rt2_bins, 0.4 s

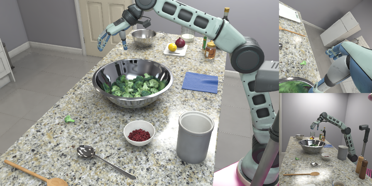R 664 484 348, 14 14 -98, 8 98 15, 81, tips 13 -10 103, 18 89 104, 3 90 105, -11 90 102, -24 88 86. Camera -159 768 732, 74 -36 -57, -44 -90 -1

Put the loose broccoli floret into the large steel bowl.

0 130 137 117 125 122 133 0 128 129 128 128 127 128 128 127 128 128 127 128 128 127 128
